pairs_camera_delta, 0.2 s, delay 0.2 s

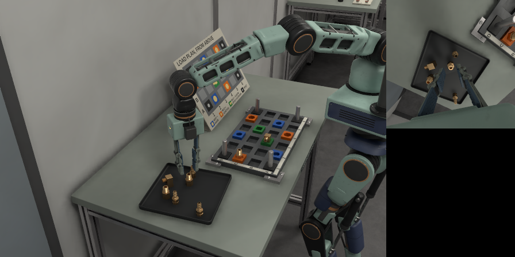R -16 116 1318, 4 85 53, 93 -22 28, 34. Base. Camera 871, -4 -85 -53

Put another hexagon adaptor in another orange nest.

position x=+0 y=+8 z=+5 rotation rx=-0.1 ry=+0.6 rz=+0.5 | base forward=+0 left=+0 turn_left=+0.0
